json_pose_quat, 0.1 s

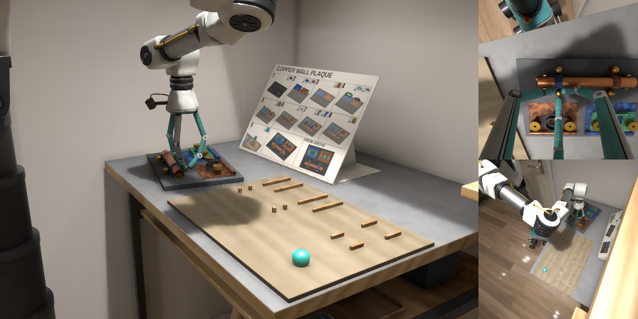R 469 -25 35, -1 0 -100, 85 53 -1, 15, tips 0 -13 199, 12 8 199, -13 8 200. Base. Camera -274 -927 406, 69 66 -29, 69 -73 -1
{"arm": {"position": [0.469, -0.025, 0.035], "rotation": [0.002, -0.485, -0.874, 0.002], "gripper": 0.015, "thumb": [0.000, -0.013, 0.199], "index": [0.012, 0.008, 0.199], "middle": [-0.013, 0.008, 0.200]}, "base": [0.000, 0.000, 0.000]}

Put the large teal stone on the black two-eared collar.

{"arm": {"position": [0.468, -0.025, 0.042], "gripper": 0.017, "thumb": [0.000, -0.014, 0.199], "middle": [-0.014, 0.009, 0.200]}}
